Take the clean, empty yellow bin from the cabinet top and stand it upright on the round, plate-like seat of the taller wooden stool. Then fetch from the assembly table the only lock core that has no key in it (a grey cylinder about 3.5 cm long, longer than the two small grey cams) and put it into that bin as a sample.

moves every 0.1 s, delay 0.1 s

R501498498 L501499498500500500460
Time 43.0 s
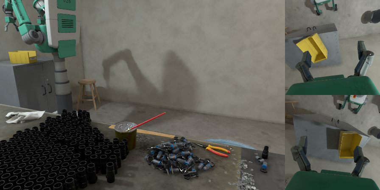C517 R213503885500600500467500405116e294452910 L178502797500600500467500405116e231432732

L499503502501499500460
L495509508503499500460
L491516516505498499460
R500499499 L487524523507496498461
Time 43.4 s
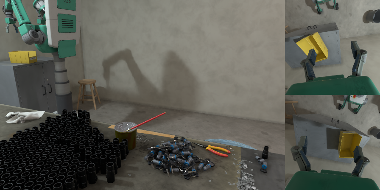C517 R213503885500600500467500405116e294452910 L176505800501600503469503405081e230433733

L485529528508496498500
L484530530508496499500
L484531531509495499500
L484531530509495498500
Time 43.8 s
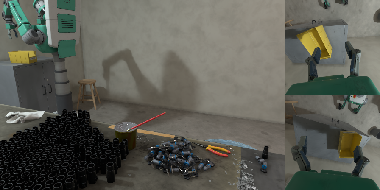C517 R212503885500600500467500405116e294452910 L169518813503599513475514404059e221440740

L484531530509495498500
L484531530509495499500
L484530530509496499500
L485528528509496499500
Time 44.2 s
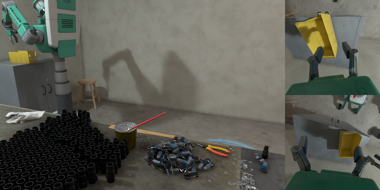C517 R212503885500600500467500405116e294452910 L162532826505597526482526405055e211451747

L488523523508496499500
L492517517506497500500
L496509510504498500500
L499502503
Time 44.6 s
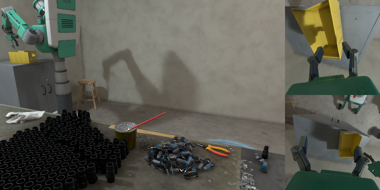C517 R212503885500600500467500405116e294452910 L156542836505594535487535407055e204462753

hold
hold
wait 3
L502497497
hold
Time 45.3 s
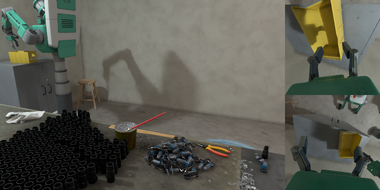C517 R213503885500600500467500405116e294451910 L156542837505593536488536407055e203463753

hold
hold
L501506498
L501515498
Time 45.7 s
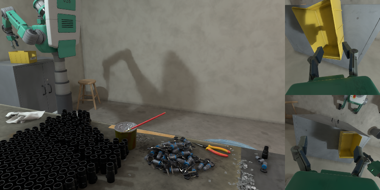C517 R213503885500600500467500405116e294451910 L156542836505593536488536408055e204463753

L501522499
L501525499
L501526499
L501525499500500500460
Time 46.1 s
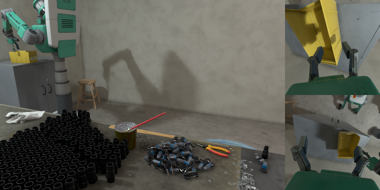C517 R213503885500600500467500405116e294452910 L156551837505593536488536407055e202466754

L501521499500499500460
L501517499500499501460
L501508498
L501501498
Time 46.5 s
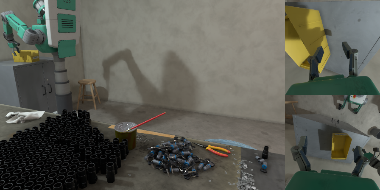C517 R212503885500600500467500405116e294451910 L156561837504593536489536407055e200471756

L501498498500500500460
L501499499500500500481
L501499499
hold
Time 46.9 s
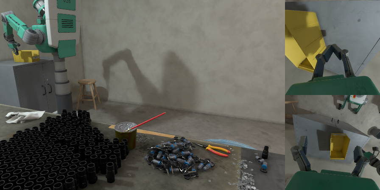C517 R213503885500600500467500405116e294451910 L156562837504593535488536407000e200471756

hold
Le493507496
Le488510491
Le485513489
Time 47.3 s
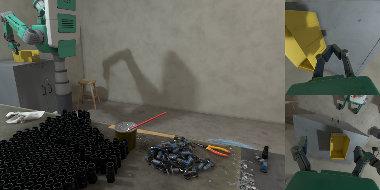C517 R213503885500600500467500405116e294451910 L157562837504593535488536407000e199472755

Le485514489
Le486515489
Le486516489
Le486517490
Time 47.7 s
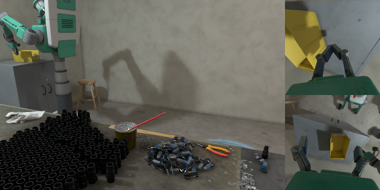C517 R213503885500600500467500405116e294452910 L156562837504593535488535407000e193476749

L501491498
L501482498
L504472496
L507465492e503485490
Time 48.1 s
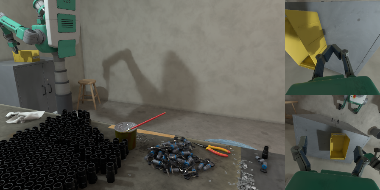C517 R212503885500600500467500405116e294451910 L156557836504593535489536407000e190477745

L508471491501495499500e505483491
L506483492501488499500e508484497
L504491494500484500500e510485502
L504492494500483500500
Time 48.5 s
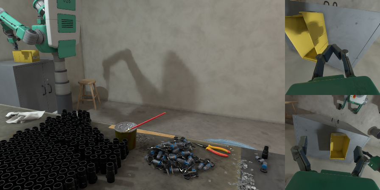C517 R213503885500600500467500405116e294452910 L159547833500593536500536407000e193468741

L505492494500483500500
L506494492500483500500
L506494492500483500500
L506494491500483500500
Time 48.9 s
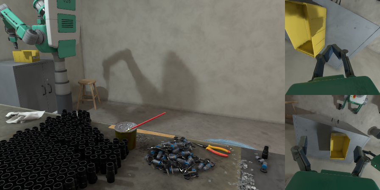C517 R213503885500600500467500405116e294451910 L161545831491593535524536410000e200460742

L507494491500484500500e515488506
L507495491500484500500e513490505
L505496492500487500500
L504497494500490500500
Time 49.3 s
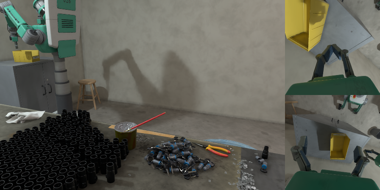C517 R213503885500600500467500405116e294452910 L163543828483593532545536418000e207452744

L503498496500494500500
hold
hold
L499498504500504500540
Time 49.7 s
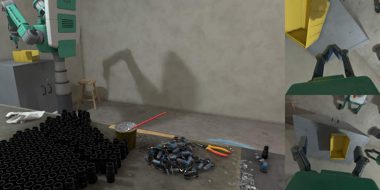C517 R213503885500600500467500405116e294452910 L164543827480593531551536422000e211450745

L497498511500508500540
L495498517500512500540
L494499522500515500540
L492499524500517500534
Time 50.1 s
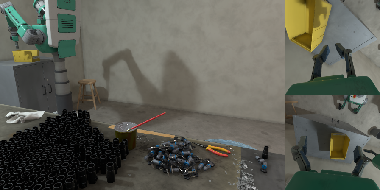C517 R213503885500600500467500405116e294451910 L162543833485593533539536415034e207454746

L492499525500517500500
L492498526500517500500
L493498526501517500500
L493498525501517501500
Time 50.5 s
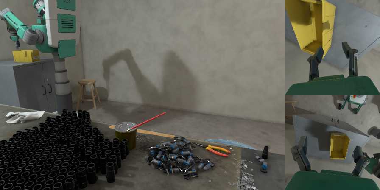C517 R213503885500600500467500405116e294451910 L158543845494594535517535408055e199467751

L493499524501517501500
L493501522500517501500
L495505518500515500500
L497513513501510500500
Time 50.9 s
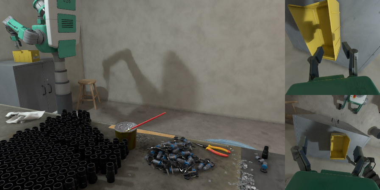C517 R213503885500600500467500405116e294451910 L155543856503594535492535407055e198483762

L498521508
L500527502501501501500
L502529498
L501526496
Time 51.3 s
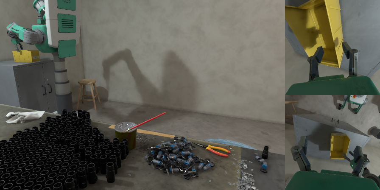C517 R213503885500600500467500405116e294451910 L153554860505593536486536408055e200497770

L502520497
L502511497500500500500
hold
hold
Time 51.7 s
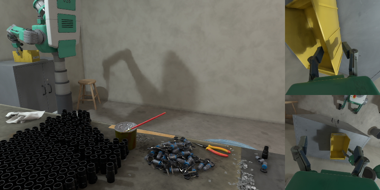C517 R213503885500600500467500405116e294451910 L153562860506593536486536408055e199501770

hold
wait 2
L503498496
hold
L503498496
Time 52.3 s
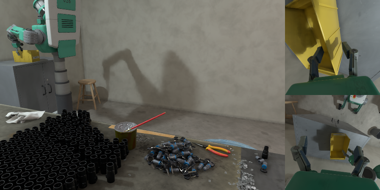C517 R213503885500600500467500405116e294451910 L153562859506593536486536408055e199501770

hold
hold
hold
L502498497500500500460
L502498497500500500460
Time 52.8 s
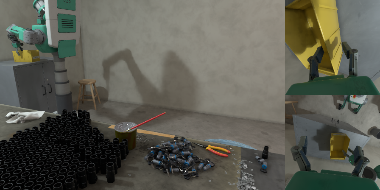C517 R213503885500600500467500405116e294451910 L154561859505593536486536408055e199500769

L502498497500500500460
hold
L503499497500500500463
hold
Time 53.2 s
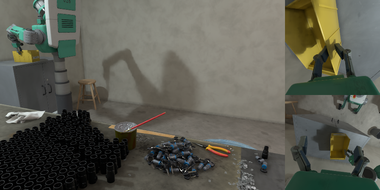C517 R213503885500600500467500405116e294451910 L153561859506593535486536408014e199501770

hold
hold
L502492497
L502483497
L503472494
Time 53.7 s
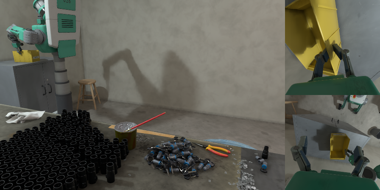C517 R212503885500600500467500405116e294451910 L154561859506594535486535408004e199500770

L507464489502499500500
L510466485502494500500e491464478
L511475484501488500500
L513485483501485500500
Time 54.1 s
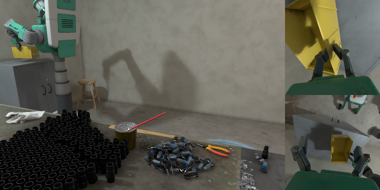C517 R213503885500600500467500405116e294451910 L156549856503593535490536407004e197487763

L514490481501484500500
L515492479501483499500
L516493477501483499500
L516494477500484499500
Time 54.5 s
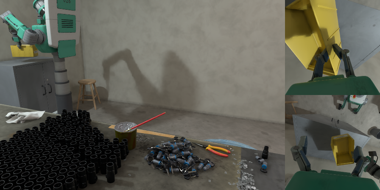C517 R213503885500600500467500405116e294451910 L161545849494593536513536408004e200470755

L517494477500484499500
L516494477500483500500
L516494478501484500500e519477497
L514495481501486500500e516483498
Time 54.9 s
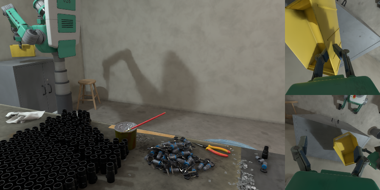C517 R212503885500600500467500405116e294452910 L168544840486593533537536414004e208456751

L510496485500490500500
L507497490500494500500
L503497495
hold
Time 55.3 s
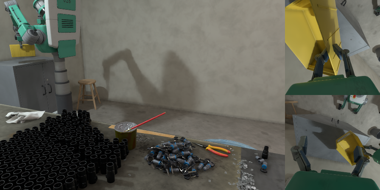C517 R213503885500600500467500405116e294451910 L172543834481594530550535421004e215449750

hold
hold
hold
L501497499502500501500
L500497500
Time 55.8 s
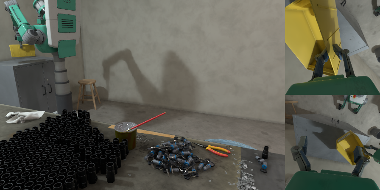C517 R213503885500600500467500405116e294451910 L172543833481594530550535421004e215449750

hold
hold
hold
hold
B500497499
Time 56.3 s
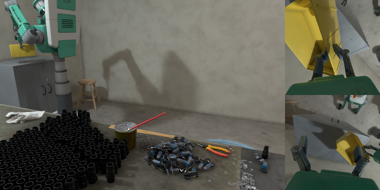C517 R212503885500600500467500405116e294451910 L172543834481593530550536421004e215449750

B501490497
L501497500 B503481495
B504473493
B504466490
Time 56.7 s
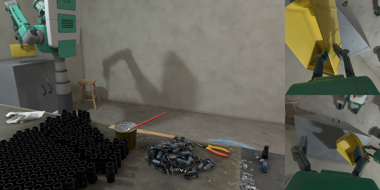C517 R214502888500600500467501406116e296452914 L173543837481593531550537421004e216450755

B504459488
B505453487
B506448485
B507444483
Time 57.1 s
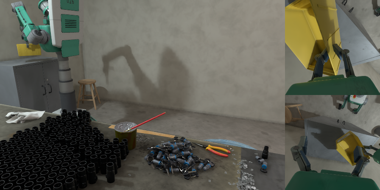C517 R222503909500600500463500407116e305452931 L179543859482593532547536420004e219450775

B507439482
B508435481
B508432480
B508430480
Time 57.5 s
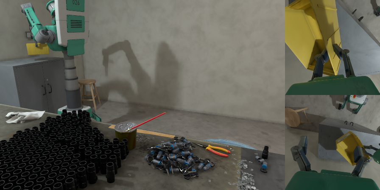C517 R235503938500600500459500409116e319452956 L190543891484593532543536417004e225450804

B508429480
B508429479
B508431480
B508432480
